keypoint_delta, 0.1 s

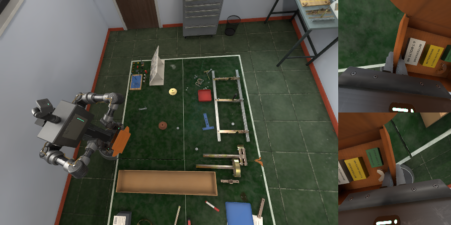R -716 1414 173, 19 98 -8, -35 -1 -94, 9. L -641 1413 370, 19 98 -8, -36 0 -93, 9. Base. Camera 1584, -10 93 37, 99 10 0

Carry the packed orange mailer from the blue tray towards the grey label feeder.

R498499500499500492505500508 L498499500504499508498499492 B521501542
